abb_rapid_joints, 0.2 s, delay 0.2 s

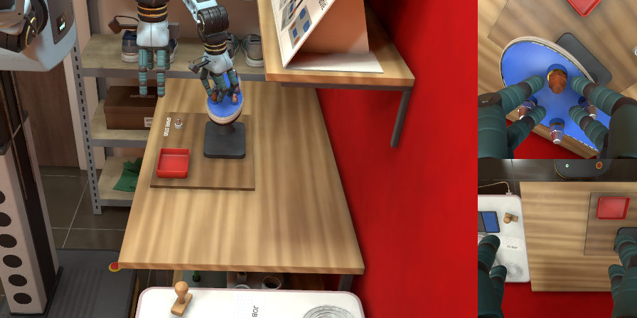R joints -18 137 32 128 -50 68 141, 360 -200 418, 0 0 -100, 0 100 0, 112, tips 19 -66 131, 19 66 131, -19 66 131, -19 -66 131. L joints 85 25 -98 90 -102 82 -162, 502 83 237, 10 9 -99, -65 76 0, 25, tips 18 21 131, 19 -21 131, -19 -20 131, -19 21 131. Torso joints 814. Base. Camera 496 -1264 940, 4 82 -57, 100 -2 5
T_ROB_R: MoveAbsJ [-18.1,136.9,31.9,128.3,-50.3,68.4,141.3], vmax, fine, tool0;
T_ROB_R: g_MoveTo 111.7;
T_ROB_R: Set_thumb [18.6,-65.8,131.2];
T_ROB_R: Set_index [18.6,65.7,131.2];
T_ROB_R: Set_middle [-18.6,65.7,131.2];
T_ROB_R: Set_ring [-18.6,-65.7,131.2];
T_ROB_L: MoveAbsJ [84.9,24.6,-98.4,89.7,-102.3,81.9,-162.0], vmax, fine, tool0;
T_ROB_L: g_MoveTo 25.4;
T_ROB_L: Set_thumb [18.4,20.5,130.9];
T_ROB_L: Set_index [18.6,-21.0,131.3];
T_ROB_L: Set_middle [-18.6,-20.3,130.7];
T_ROB_L: Set_ring [-18.6,20.8,131.3];
Set_torso [813.5];
Set_base [0.0,0.0,0.0];

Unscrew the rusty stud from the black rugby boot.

T_ROB_L: MoveAbsJ [84.9,25.1,-98.3,90.4,-102.5,81.3,-161.7], vmax, fine, tool0;
T_ROB_L: g_MoveTo 14.9;
T_ROB_L: Set_thumb [18.4,16.5,130.9];
T_ROB_L: Set_index [18.6,-15.0,131.3];
T_ROB_L: Set_middle [-18.6,-16.3,130.7];
T_ROB_L: Set_ring [-18.6,14.8,131.3];
Set_base [-0.1,0.0,0.0];
